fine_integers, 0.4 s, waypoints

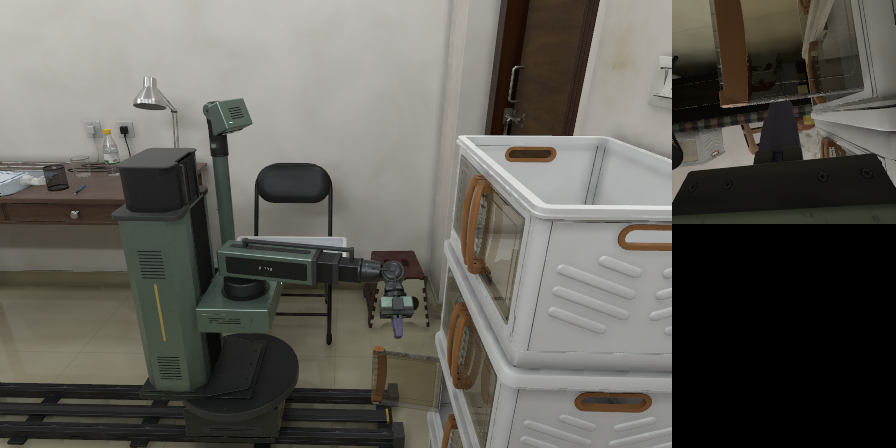R 545 -219 563, 6 -75 -66, 100 7 0, 0. Base. Camera 406 -1309 1344, -4 93 -38, 100 4 0
54487,-21947,56286,16433,17675,-7456,0,0,0,0

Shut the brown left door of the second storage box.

54472,-21944,51701,16295,17526,-7605,0,-28,2,-2
